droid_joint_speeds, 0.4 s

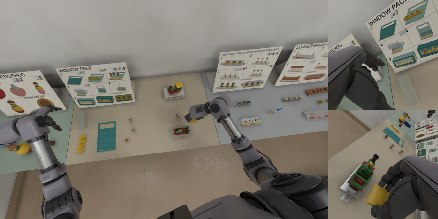R joints -8 25 113 59 -86 -63, 360 -273 118, 0 1 -100, 25 97 1, 35, tips 16 21 124, 23 71 125, 5 71 125, -12 43 55, -28 40 51. L joints 24 24 90 24 -77 0, 593 424 250, 0 0 -100, -100 0 0, 96, tips 15 12 123, 26 -105 124, 5 -106 125, -16 -106 122, -40 -102 103. Torso joints 595. Base. Camera 212 -20 882, 34 -13 -93, -36 -93 0

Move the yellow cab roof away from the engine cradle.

[0.33, 0.00, -0.84, 0.08, 0.14, -0.55, 0.79, 0.000, 0.000, 0.000, 0.000, 0.000, 0.000, 0.000, 0.000, 0.000, 0.000, 0.000, 0.000, 0.000, 0.000, 0.000, 0.00, 0.00, 0.00, 0.00, 0.00, 0.00, 0.00, 0.000, 0.000, 0.000, 0.000, 0.000, 0.000, 0.000, 0.000, 0.000, 0.000, 0.000, 0.000, 0.000, 0.000, 0.000, 0.000, 0.000, 0.000, 0.000]
